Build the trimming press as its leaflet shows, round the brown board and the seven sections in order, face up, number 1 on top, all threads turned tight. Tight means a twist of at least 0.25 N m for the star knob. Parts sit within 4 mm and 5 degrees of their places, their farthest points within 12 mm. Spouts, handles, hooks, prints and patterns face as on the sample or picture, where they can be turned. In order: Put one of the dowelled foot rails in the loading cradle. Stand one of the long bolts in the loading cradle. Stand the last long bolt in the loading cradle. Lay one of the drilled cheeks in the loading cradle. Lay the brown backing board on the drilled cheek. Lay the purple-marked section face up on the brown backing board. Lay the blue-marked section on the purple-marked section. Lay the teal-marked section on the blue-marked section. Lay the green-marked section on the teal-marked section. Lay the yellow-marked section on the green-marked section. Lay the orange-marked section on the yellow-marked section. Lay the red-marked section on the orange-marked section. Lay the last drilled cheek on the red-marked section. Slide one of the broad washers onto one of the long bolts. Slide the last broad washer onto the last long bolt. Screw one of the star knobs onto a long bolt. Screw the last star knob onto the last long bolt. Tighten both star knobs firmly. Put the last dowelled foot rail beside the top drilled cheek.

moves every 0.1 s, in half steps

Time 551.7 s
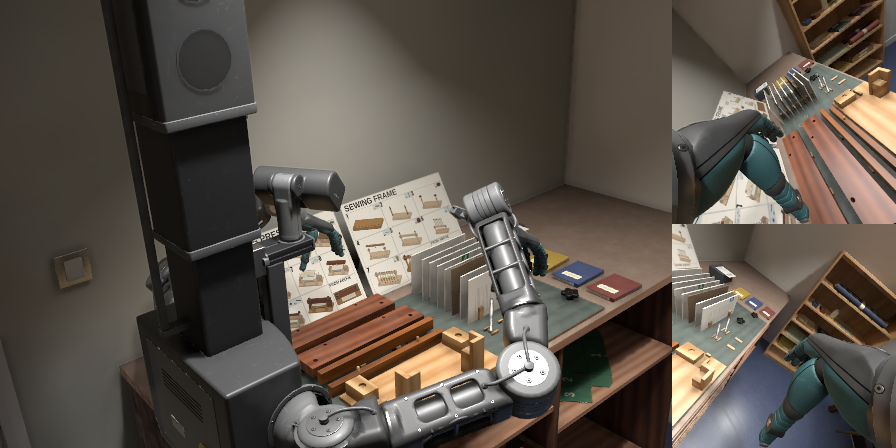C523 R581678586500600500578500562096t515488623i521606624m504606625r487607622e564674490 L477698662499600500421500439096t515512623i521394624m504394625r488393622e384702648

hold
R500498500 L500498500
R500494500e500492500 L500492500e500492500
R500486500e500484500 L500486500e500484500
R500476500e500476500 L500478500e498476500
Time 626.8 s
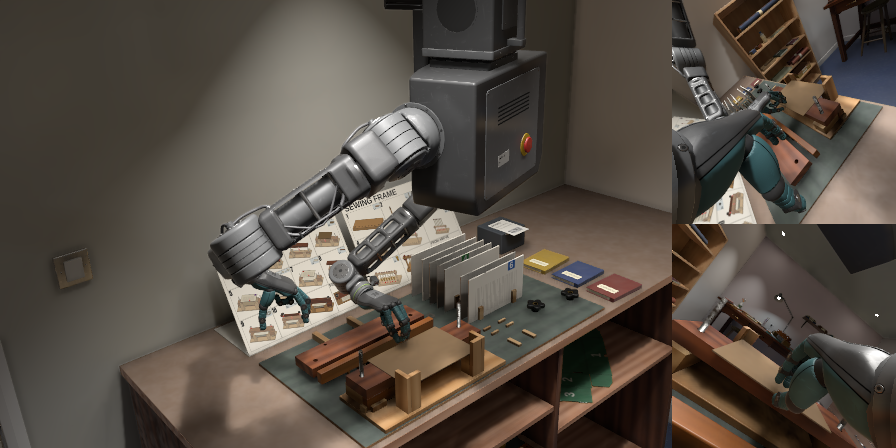C523 R524740635535580452552441439014t515529625i523557625m507559625r490543557e558666699 L456715618501600500404501471086t515504624i524403625m506403625r490460566e452631536

R476474535t500504500i501502501r500499505
R487464545504500502500r500499506e501478542
R501458563507500505500t500503499i500501500r500499505e521472567
R521460585511500507500r500499504e543470585
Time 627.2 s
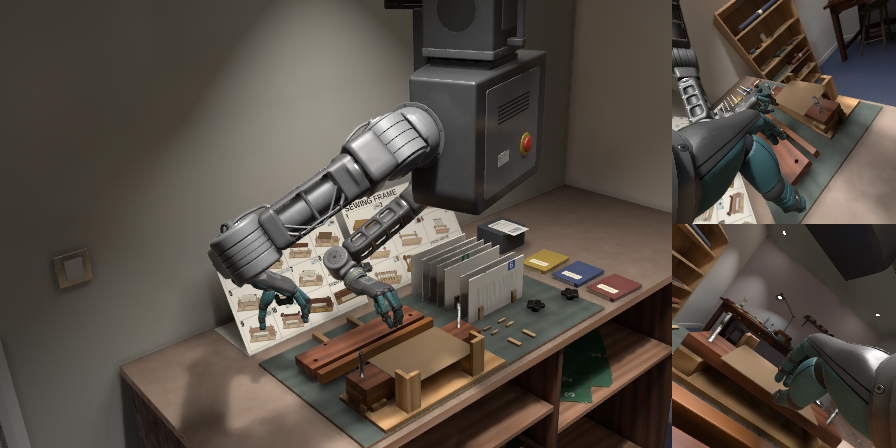C523 R521734645533582454553443437011t515533625i524559625m507559625r490541564e558662707 L456715618501600500404501471086t515504624i524403625m506403625r490460566e452631536

R541464601513500508500r500499502e564468592
R554468613513500508500e574460591
R559470617511500507500e579456582 L500500500
R561476618511500509500e580452572
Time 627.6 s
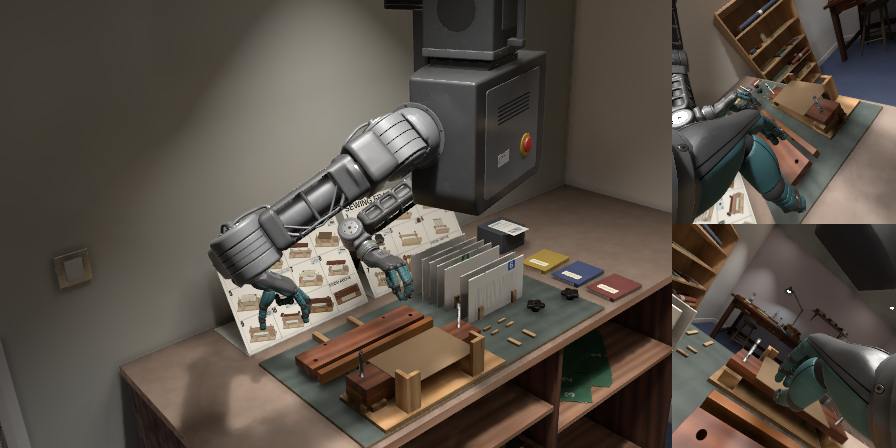C523 R531727667528588462556453432010t515534624i524559625m507560626r490540566e573654725 L456715618501600500404501471086t515504624i524403625m506403625r490460566e452631536

R563480616513502508500e579450563
R565482614513502508500e578448555
R565484614511500507500e577448545
R568486612511500507500e574448537
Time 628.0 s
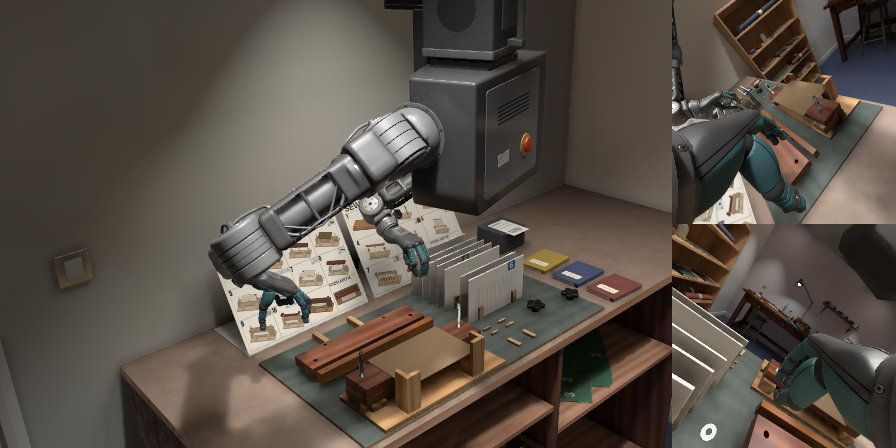C523 R542724688523592469558461428010t515534624i524559625m507560626r490540566e589643737 L456715618501600500404501471086t515504624i524403625m506403625r490460566e452631536

R568488612513500508500
R567490614513500508500
R570492613513500508500
R570496611513500508500
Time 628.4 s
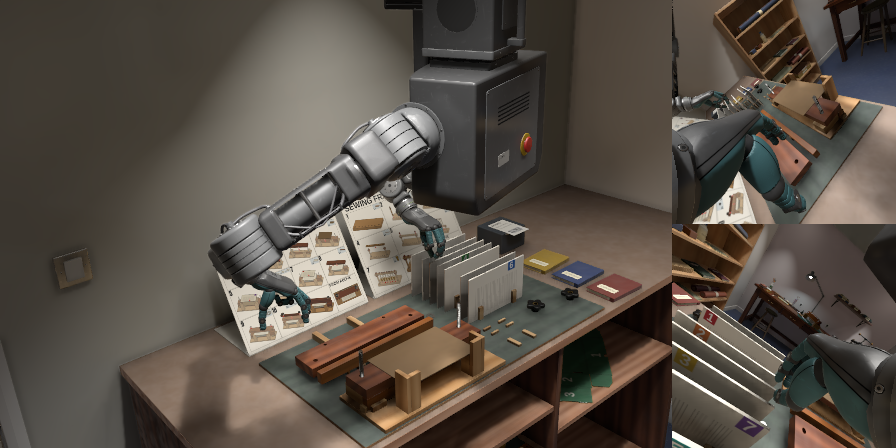C523 R557722714516596478560472425010t515534624i524559625m507560625r490540566e604633742 L456715618501600500404501471086t515504624i524403625m506403625r490460566e452631536

R568500606515500510500
R558506591515500508500
R543512565513500508500
R522512535507500505500
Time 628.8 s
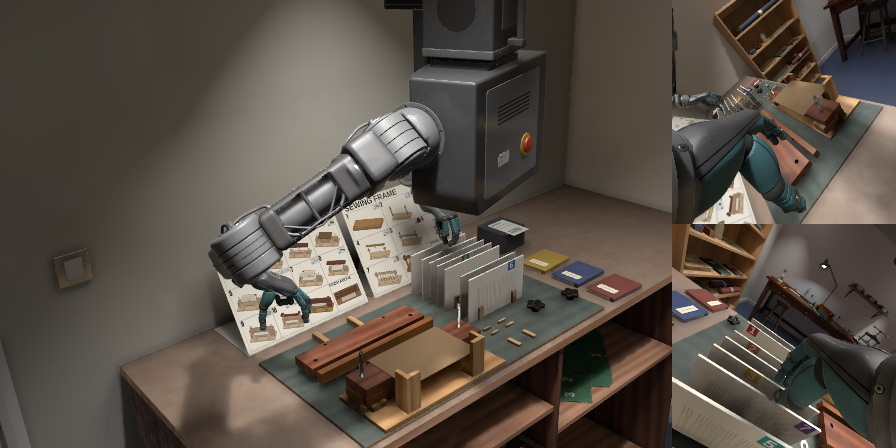C523 R569723733510599487561483423010t515534624i524559625m507560625r490540566e614626743 L456715618501600500404501471086t515504624i524403625m506403625r490460566e452631536

R510506515504500502500
hold
R500500502
hold
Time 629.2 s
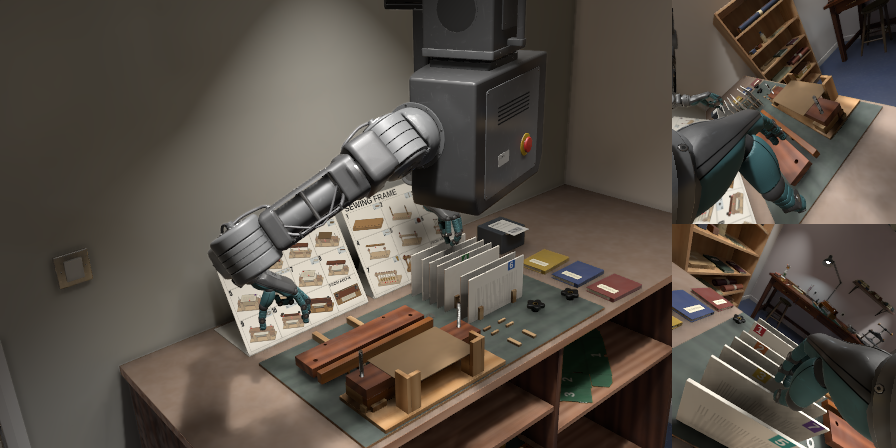C523 R570723735509599488561485422010t515534624i524559625m507560626r490540566e615625743 L456715618501600500404501471086t515504624i524403625m506403625r490460566e452631536

hold
hold
R498514500502500500500
R496528500e482510502
R496534500
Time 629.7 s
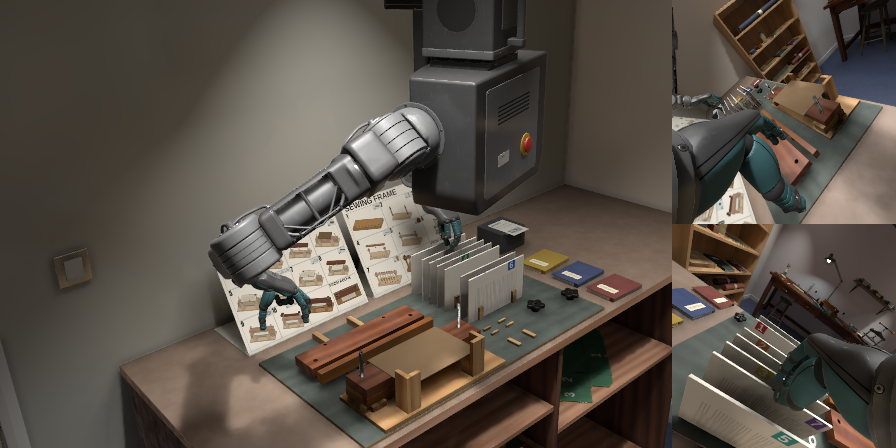C523 R570725736509599489561486422010t515534624i524559625m507560626r490540566e613627743 L456715618501600500404501471086t515504624i524403625m506403625r490460566e452631536

R498526502
R500516500
hold
Rm499500500
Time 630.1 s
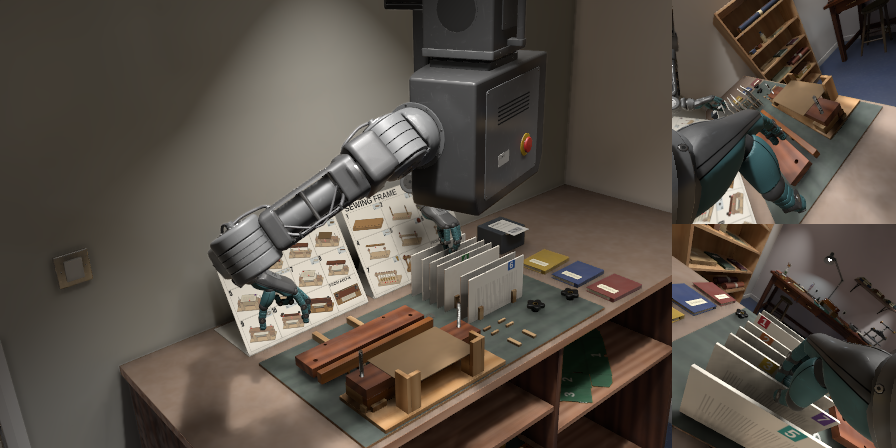C523 R569730736509599489561486422010t515534624i524559625m507559625r490540566e611628743 L456715618501600500404501471086t515504624i524403625m506403625r490460566e452631536

hold
Rt500504500i500495500m500495500
hold
Rt500504500i500495500m500495500
Rt500504500i500495500m500495500
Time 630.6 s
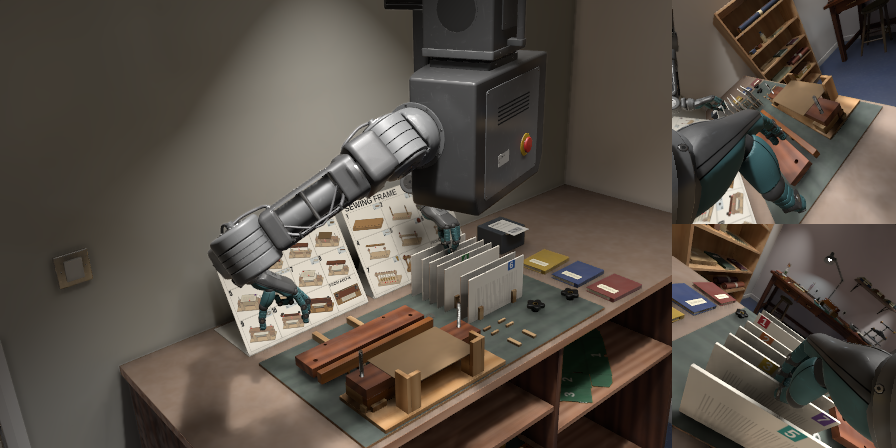C523 R569730736509599489561486422003t515537624i524555626m507555626r490540566e611628743 L456715618501600500404501471086t515504624i524403625m506403625r490460566e452631536

Rt500503499i499498499m500498499
Rt501510496i499495497m499496497r500500498
Rt502516493i498493496m499494495r500500497
Rt502516494m499493496r500500497
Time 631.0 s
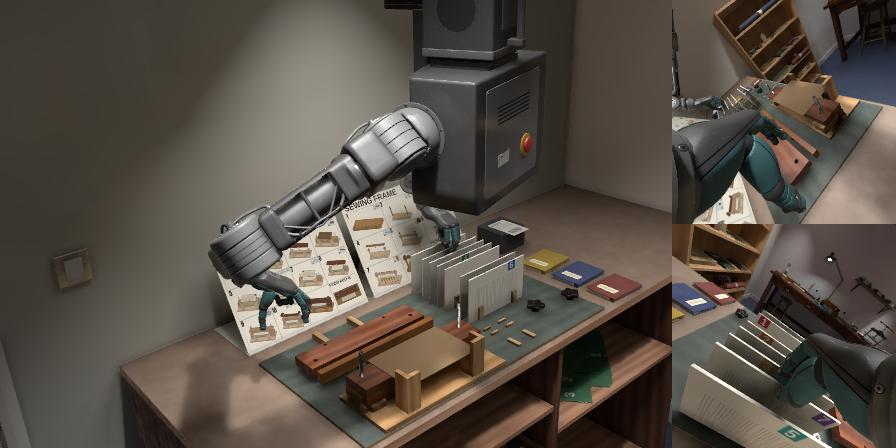C523 R569730736509599489561486422000t515539624i524553625m506554625r490540564e611628743 L456715618501600500404501471086t515504624i524403625m506403625r490460566e452631536

R500496500i498492497r500500497
R500480500r500500497
R500460500502500502500r500500497
R502440500507500507500r500500497
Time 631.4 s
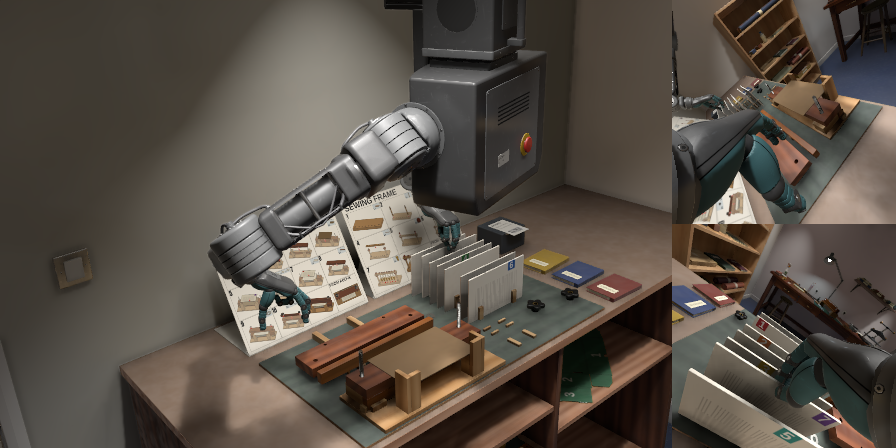C523 R569726735509599490561487422000t515539624i524553625m506554625r490540560e613626743 L456715618501600500404501471086t515504624i524403625m506403625r490460566e452631536

R500430496513500512500
R489438487515500512500r500501498
R474456477511500509500
R446478458506500505500
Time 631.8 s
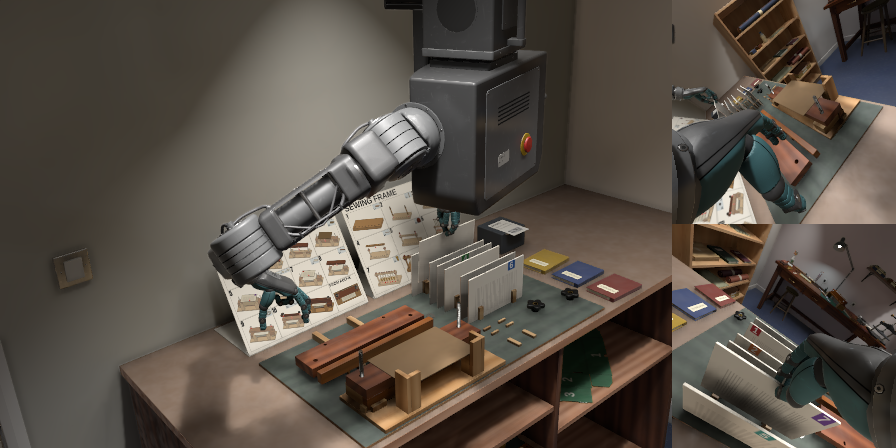C523 R567714733501600499562498422000t515539624i524553625m506553625r490541558e621618743 L456715618501600500404501471086t515504624i524403625m506403625r490460566e452631536

R424492441r500501499
R402498424
R395500418e417548505
R391500417500502500500t501515494r499501499e407546501
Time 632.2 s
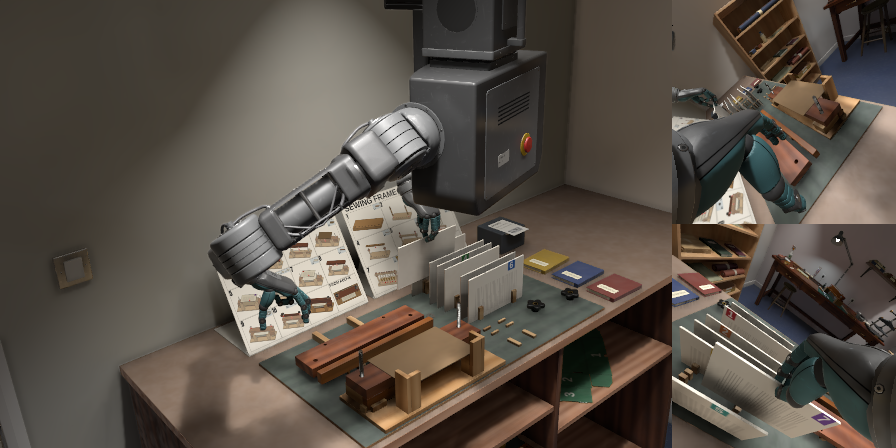C523 R552713722501600500562499422000t515539624i524553625m506553625r490542557e609626744 L456715618501600500404501471086t515504624i524403625m506403625r490460566e452631536

R391500417
R393500417500504500500
R397498418500510500500
R415496420498536500500
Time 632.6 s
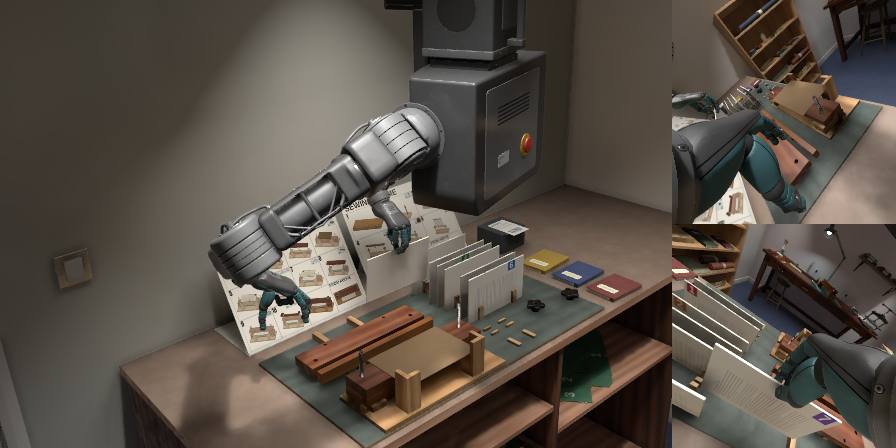C523 R530713705501600500560499420000t515539624i524553625m506553625r489543556e589636741 L456715618501600500404501471086t515504624i524403625m506403625r490460566e452631536

R433492418498564500500
R447490415496580500500e509516491
R454486410496584502500e519512494
R462486409496584502500
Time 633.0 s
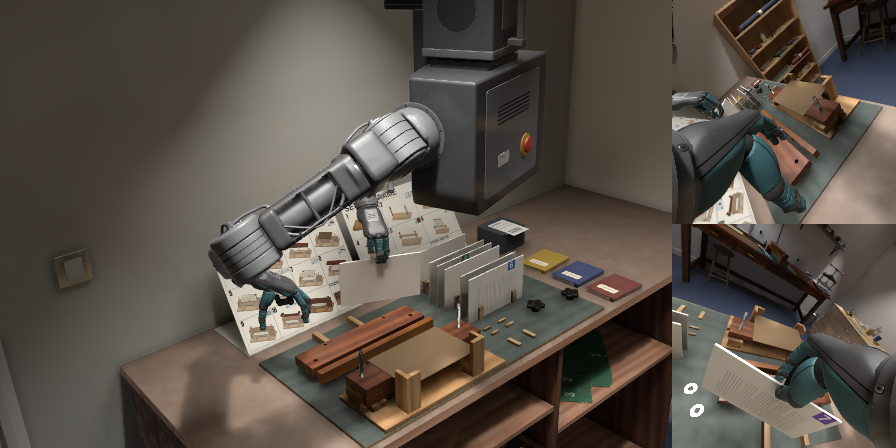C523 R515711685501600498514498401000t515539624i524553625m506553625r489543556e587640739 L456715618501600500404501471086t515504624i524403625m506403625r490460566e452631536

R472486408496582502500
R480484413496580502500
R487484416496580502500
R497484417496580504500e548544467
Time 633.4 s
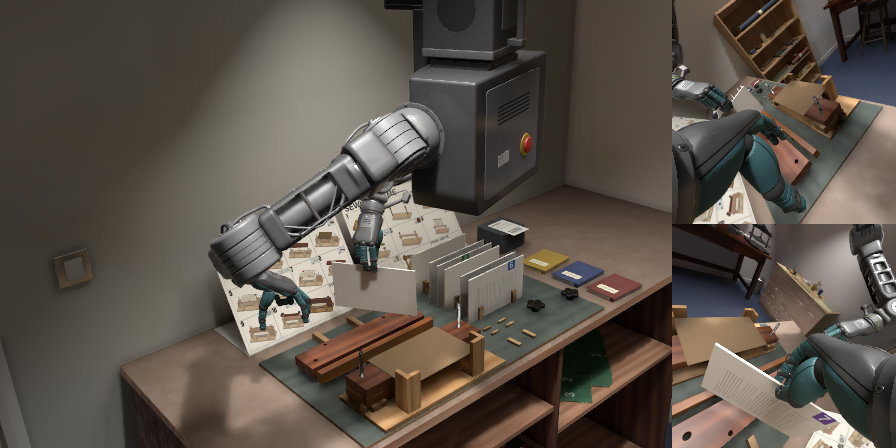C523 R510709667500600496459497409000t515539624i524553625m506553625r489543556e593644737 L456715618501600500404501471086t515504624i524403625m506403625r490460566e452631536

R503484418496578504500e554564448
R509484421498576504500e554574432
R512484427500576504500
R520484428499578506500
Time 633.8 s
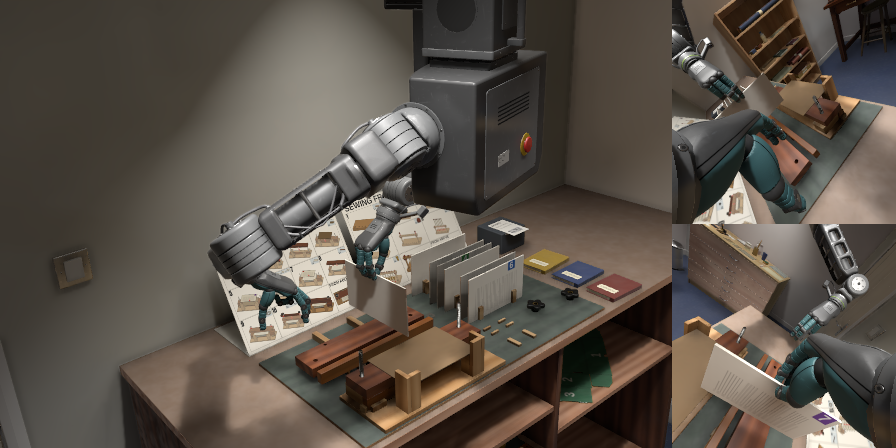C523 R510706653496600496422494438000t515539624i524553625m506553625r489543556e602658724 L456715618501600500404501471086t515504624i524403625m506403625r490460566e452631536

R526484429499580506500
R536482430500582504500
R542482430500584504500e558556346
R552484433502584504500e556538343
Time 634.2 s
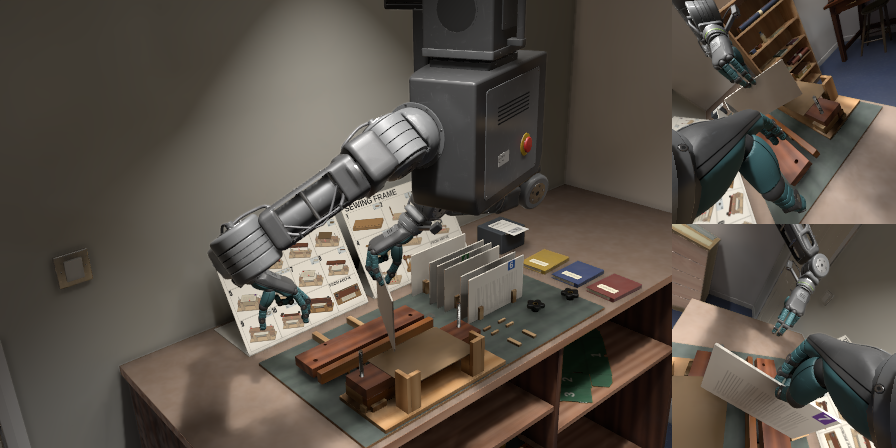C523 R515703639492600498401492489000t515539624i524553625m506554625r489543556e614672697 L456715618501600500404501471086t515504624i524403625m506403625r490460566e452631537

R558486434504582504500e550520345
R568486433504582502500e546504348
R574488432504582502500e539492355
R579490428504578502500e531480367
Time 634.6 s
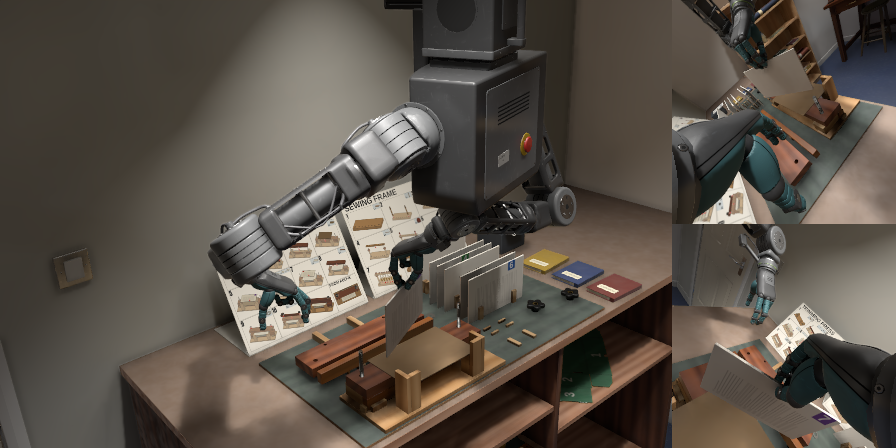C523 R529699624490599506415488552000t515539624i524553625m506553625r489543556e624674667 L456715618501600500404501471086t515504624i524403625m506403625r490460566e452631537

R581492425504572502500e530470375
R571494428504550500500e537460391
R555498440502524500500e534464427
R532500463
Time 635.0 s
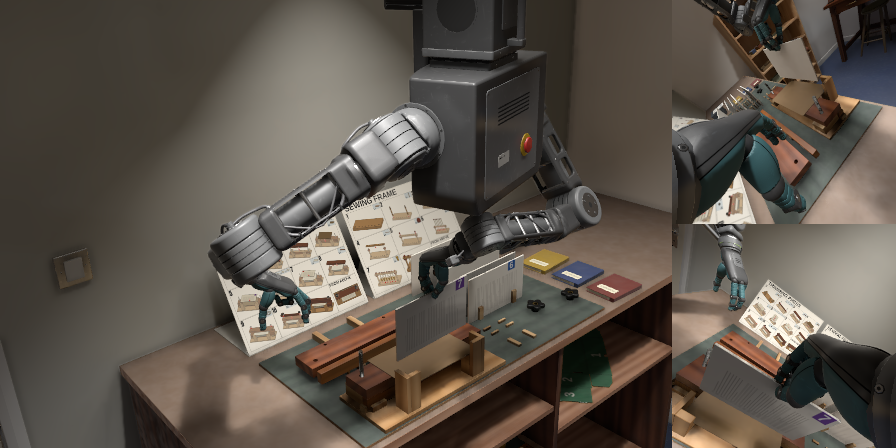C523 R543698610491599511440486578000t515539624i524553625m506553625r489543556e630667646 L456716618501600500404501471086t515504624i524403625m506403625r490460566e452631536

R516500484
R505500494
hold
Ri498491496m500494497
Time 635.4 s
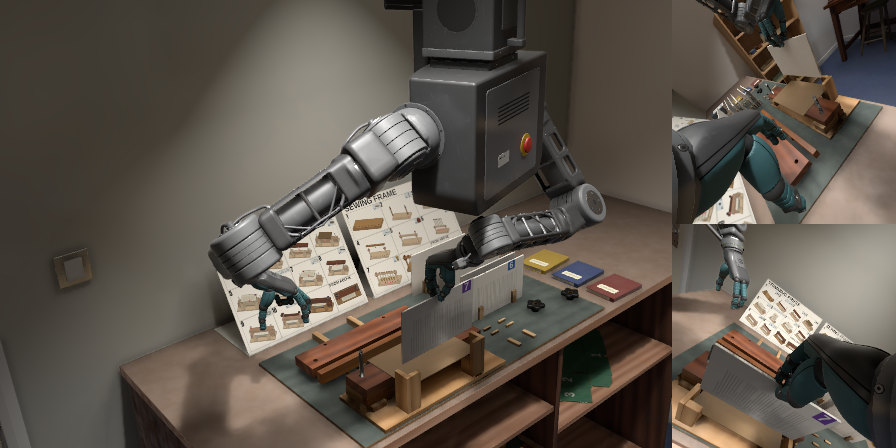C523 R545698608491599511440486578000t515539624i524553625m506554625r489543556e631666645 L456715618501600500404501471086t515504624i524403625m506403625r490460566e452631536

hold
hold
R496502498503500494500e500492482
R491508493504502484500e499482456
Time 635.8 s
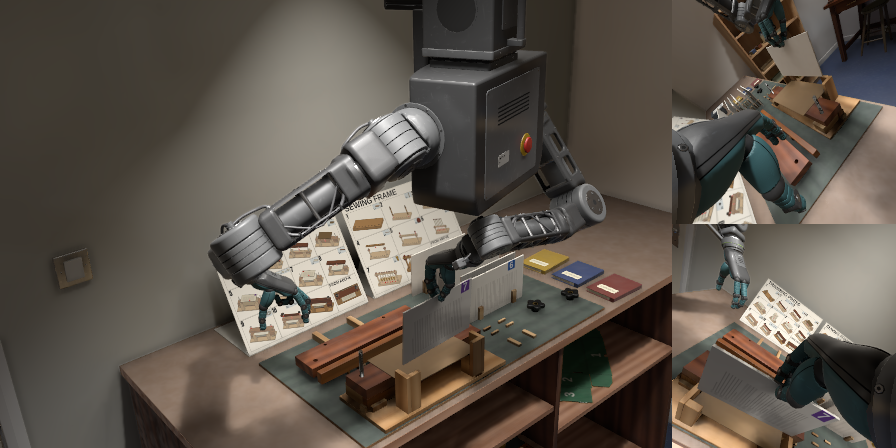C523 R545698608493599512439486578000t515539624i524553625m506554625r489543556e631666644 L456715618501600500404501471086t515504624i524403625m506403625r490460566e452631536

R487516494498502482500e497480453
R483522506490500483500
R482526518483500486500
R479526522479500490500e491512511
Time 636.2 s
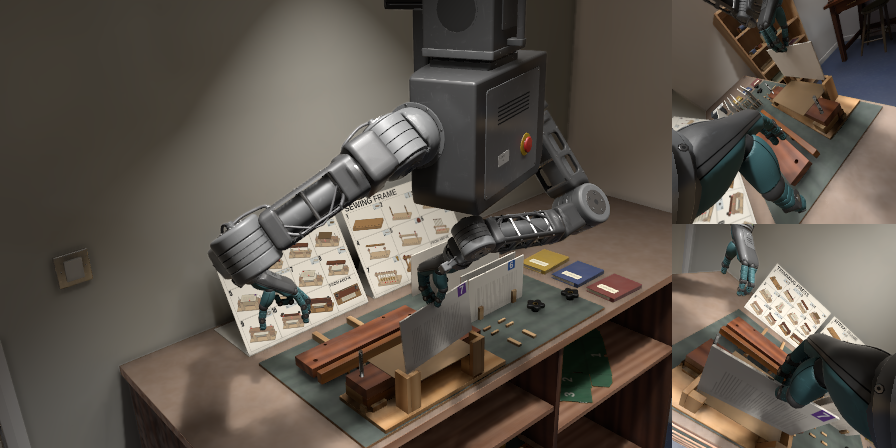C523 R542703609505600506439498579000t515539624i524552625m506554625r489543556e631663638 L456715618501600500404501471086t515504624i524403625m506403625r490460566e452631536

R483536528466502484500e494514521
R490554539449504474500
R482556548443504469500
R472546553451502470500
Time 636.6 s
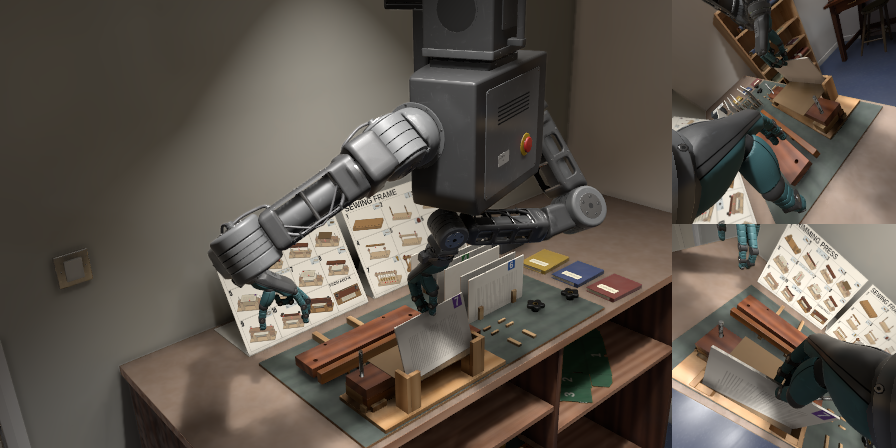C523 R540712615521595476443532576000t515539624i524552625m506554625r489543556e630665641 L456715618501600500404501471086t515504624i524403625m506403625r490460566e452631536

R462538554467500476500
R462542552478500483500
R467552547485500488500
R471560543489500491500e459526525
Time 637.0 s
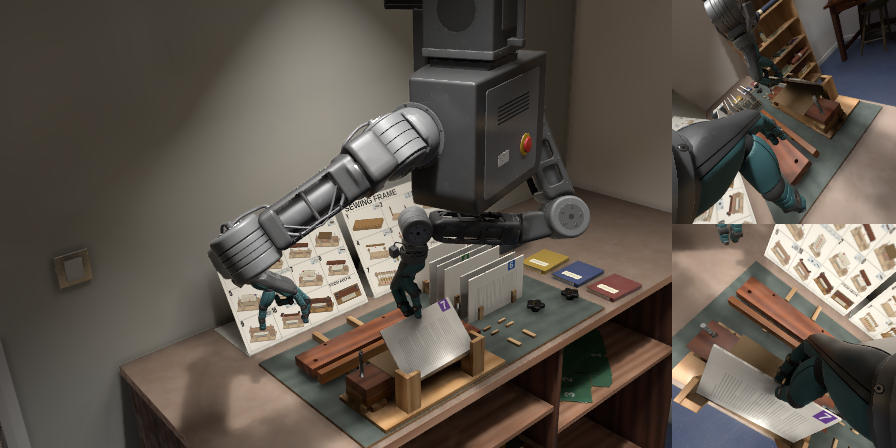C523 R532720624532585458449553568000t515539623i524553625m506554625r489543556e620670640 L456715618501600500404501471086t515504624i524403625m506403625r490460566e452631536

R476566535489500491500e460532550
R478568530489500491500e462534568
R483564522491500493500e466526569
R488556517493500495500e473520559
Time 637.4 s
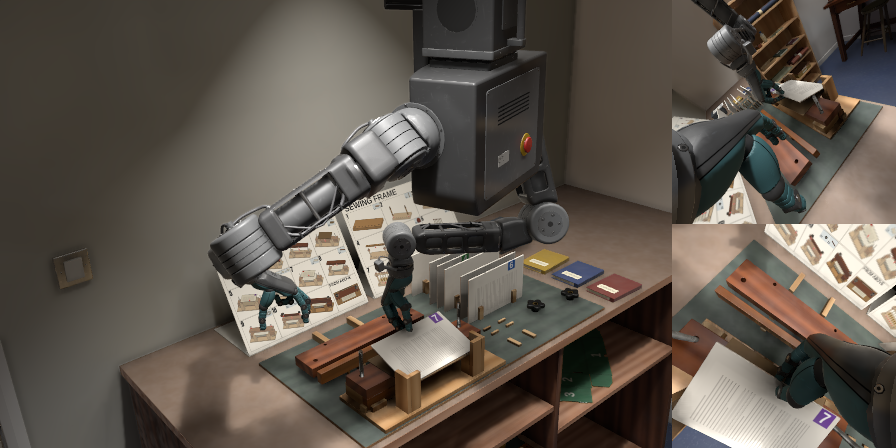C523 R528733630538579452453561563000t515540623i524555625m506555626r489543556e612676652 L456715618501600500404501471086t515504624i524403625m506403625r490460566e452631536

R495544509494502495500t502513496i497488496m499491496e481512546
R497530506496502498500e488508533
R500516502498500500500t501512496i496486494e494504519
hold
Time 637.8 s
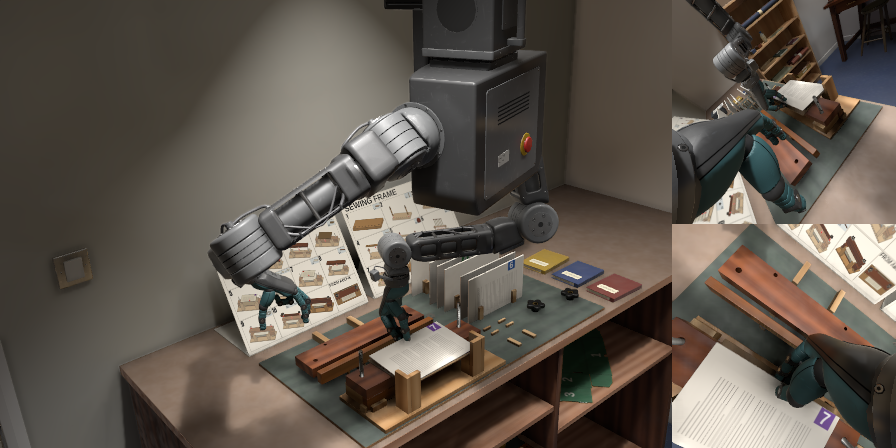C523 R527740632540576449455565561001t515541623i524557626m506556627r489543556e609678659 L456715618501600500404501471086t515504624i524403625m506403625r490460566e452631536

Ri497487494m500489494
hold
R500500500t502511496i498487495m500490495
Rt501505498i498494498m499495498
Rt499500500i499500500m499500500e498502514
Rt499498500i499502500m499502500
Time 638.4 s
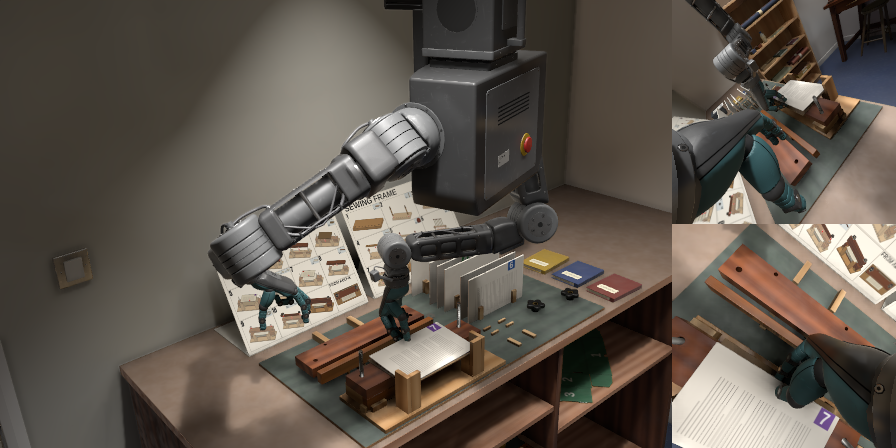C523 R527740632540576449455565561002t515540623i524557626m507556627r489543556e609678660 L456715618501600500404501471086t515504624i524403625m506403625r490460566e452631536

Rt500497500i500503500m499504500
Ri500503500
hold
Rt500499500e499500508
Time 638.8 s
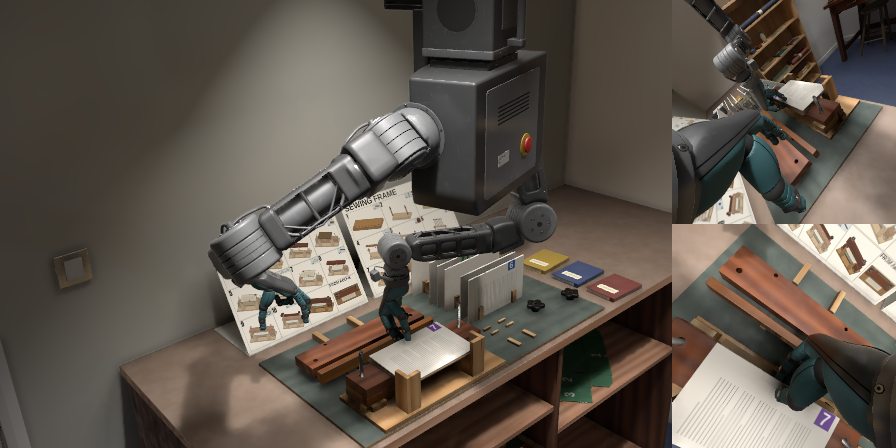C523 R527740632540576449454564561006t515537623i523559626m506558626r489543556e609678661 L456715618501600500404501471086t515504624i524403625m506403625r490460566e452631536

R500502504i500503500e494502517
R490502513m501503500e486504531
R481498528e477506544
R474486537500494500500i501503501m501504501e470506547
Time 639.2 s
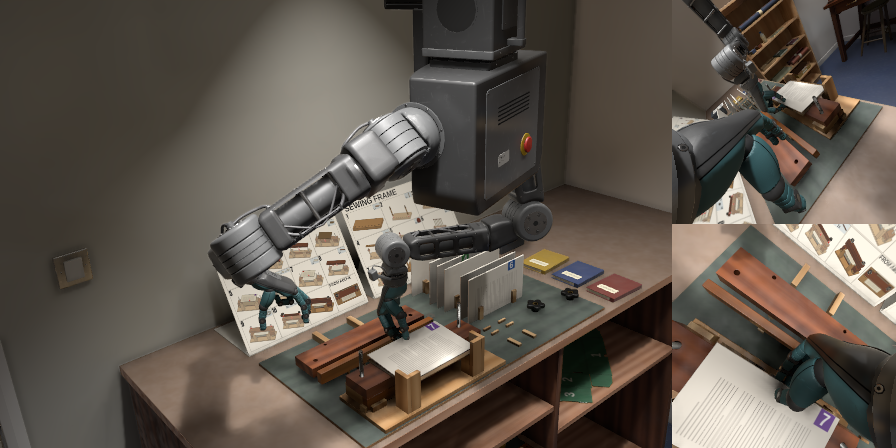C523 R525740634540577449454564561009t515536623i523560625m506560626r489543556e606679666 L456715618501600500404501471086t515504624i524403625m506403625r490460566e452631536

R473470539502486502500t500501500m500501501
R483460544505464507500t500500501i500499500m500500499r500498504
R499458558509440509500t500499501m500498499r501497506
R518462572509424513500t500498501i500498499r501498507
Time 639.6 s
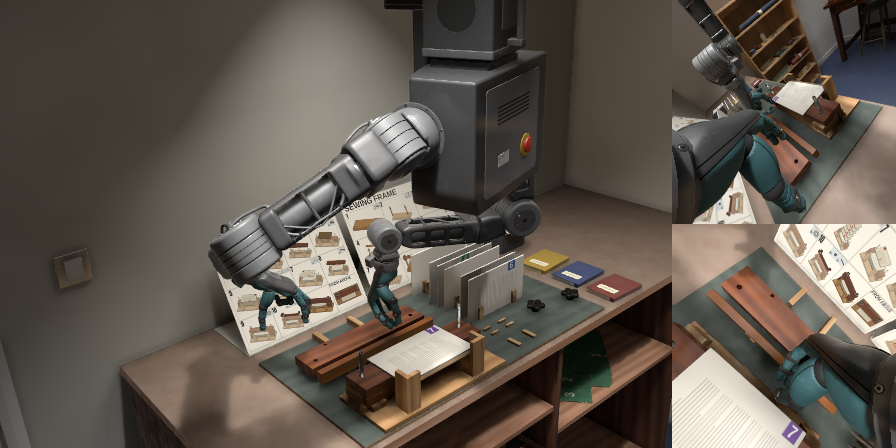C523 R522734642545579459442561554010t515536624i524561626m506561626r489541558e602679677 L456715618501600500404501471086t515504624i524403625m506403625r490460566e452631536

R534468576506418515500r500500506
R547474578506416517500i500499500r500500504e551468598
R556476577504418517500e563454600
R564478574500418518500
